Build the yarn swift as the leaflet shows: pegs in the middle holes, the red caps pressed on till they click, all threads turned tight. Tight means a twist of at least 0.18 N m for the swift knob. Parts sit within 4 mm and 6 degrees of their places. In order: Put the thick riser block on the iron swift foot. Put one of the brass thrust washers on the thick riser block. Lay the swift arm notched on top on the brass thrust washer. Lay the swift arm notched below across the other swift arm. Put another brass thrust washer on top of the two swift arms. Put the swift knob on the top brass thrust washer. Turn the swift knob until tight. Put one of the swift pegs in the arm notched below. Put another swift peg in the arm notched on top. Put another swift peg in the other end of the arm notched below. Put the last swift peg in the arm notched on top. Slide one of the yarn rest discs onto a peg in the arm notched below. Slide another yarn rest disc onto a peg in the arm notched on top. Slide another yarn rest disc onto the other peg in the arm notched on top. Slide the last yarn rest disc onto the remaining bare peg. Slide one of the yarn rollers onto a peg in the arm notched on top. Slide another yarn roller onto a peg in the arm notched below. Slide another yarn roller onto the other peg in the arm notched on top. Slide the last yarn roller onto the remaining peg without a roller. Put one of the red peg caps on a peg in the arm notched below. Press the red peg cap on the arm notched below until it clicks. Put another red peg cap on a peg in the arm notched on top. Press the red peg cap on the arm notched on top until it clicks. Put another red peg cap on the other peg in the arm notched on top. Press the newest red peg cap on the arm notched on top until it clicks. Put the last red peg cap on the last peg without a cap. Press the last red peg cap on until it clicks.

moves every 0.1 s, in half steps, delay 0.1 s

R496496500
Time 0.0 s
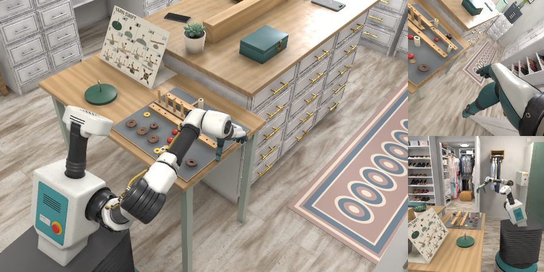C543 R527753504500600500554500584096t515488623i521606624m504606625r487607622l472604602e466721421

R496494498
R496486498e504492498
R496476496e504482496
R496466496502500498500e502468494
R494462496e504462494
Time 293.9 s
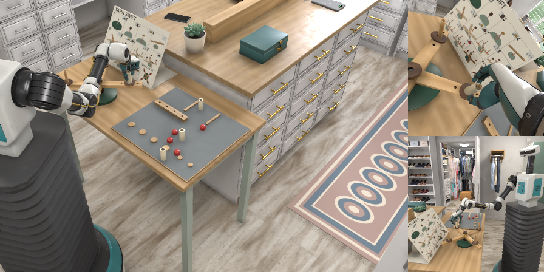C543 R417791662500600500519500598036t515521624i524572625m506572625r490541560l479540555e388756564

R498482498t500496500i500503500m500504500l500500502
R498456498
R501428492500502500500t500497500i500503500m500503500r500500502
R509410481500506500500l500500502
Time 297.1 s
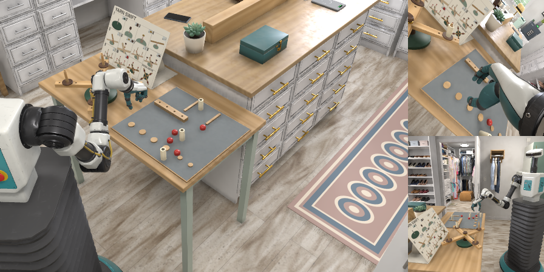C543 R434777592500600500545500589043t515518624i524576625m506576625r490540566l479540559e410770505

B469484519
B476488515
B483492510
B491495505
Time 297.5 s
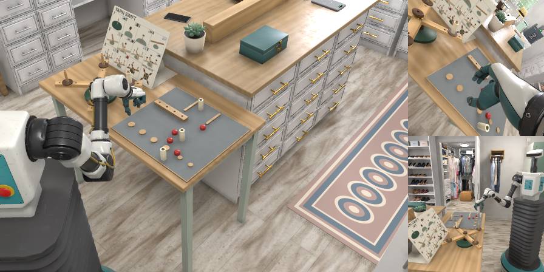C543 R434777583500600501540500592043t515518624i524576625m506576625r490540566l479540559e415770494

hold
hold
hold
hold
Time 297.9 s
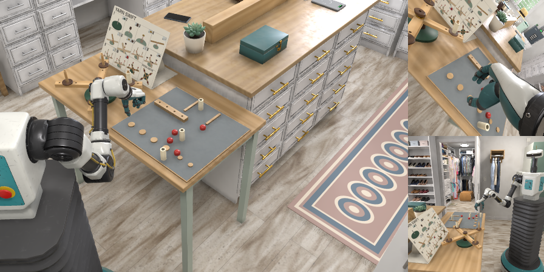C543 R433777583500600500539500592043t515518624i524576625m506576625r490540566l479540559e415770493

hold
hold
hold
hold
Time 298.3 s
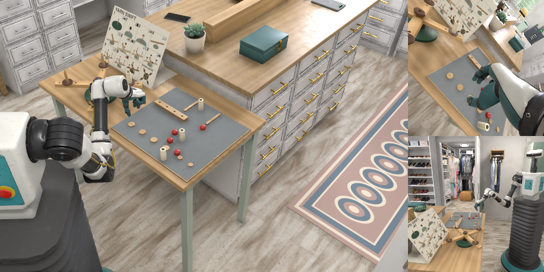C543 R434777582500600500539500592043t515518624i524576625m506576625r490540566l479540559e416770493

R500498496
R515502483500506500500
R532510468500514500500
R550516450500524500500
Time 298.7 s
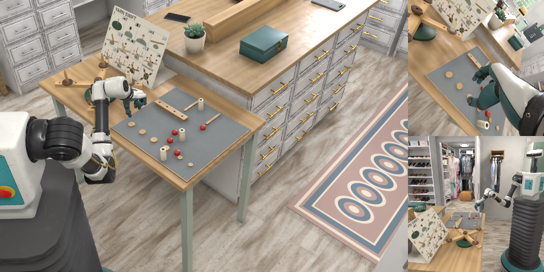C543 R436778581500600500542500591043t515518624i524576625m506576625r490540566l479540559e417771491

R563522437500530500500
R569524431500530500500
R571526429500532500500
R571526431500532500500
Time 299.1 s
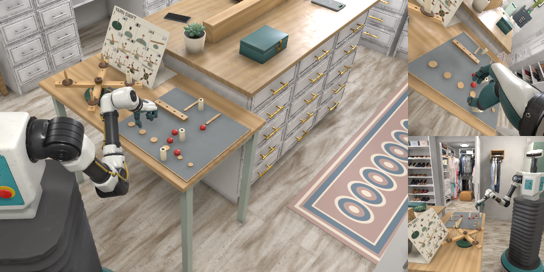C543 R449783568500600500559500581043t515518624i524576625m506576625r490540566l479540559e429773480

R569526433500530498500
R562528439498528498500
R548530450498522500500
R528532472500514500500
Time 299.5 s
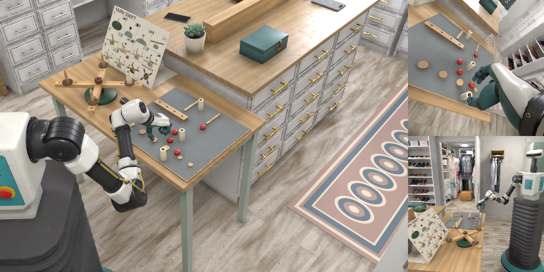C543 R463789555500600500575500566043t515518624i524576625m506576625r490540566l479540559e445771465

R509528489
R498518498
hold
R498498502
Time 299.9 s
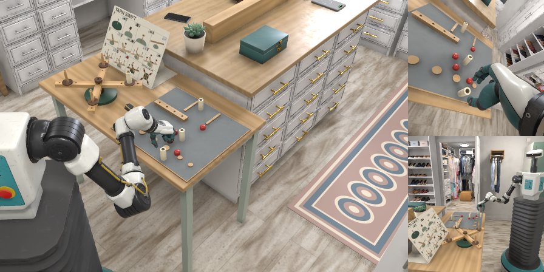C543 R466795553500600500578500563043t515518624i524576625m506576625r490540566l479540559e449770460

hold
hold
hold
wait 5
R498520500t500505500i500495500m500495500
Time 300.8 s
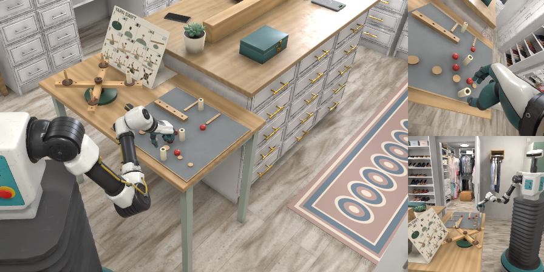C543 R466795553500600500577500563043t515518624i524576625m506576625r490540566l479540559e449770460

R498546500
R498560498498502500500m500495500
R498556498t500504500i500496500m500495500
R498542498t500504500i500496500m500495500
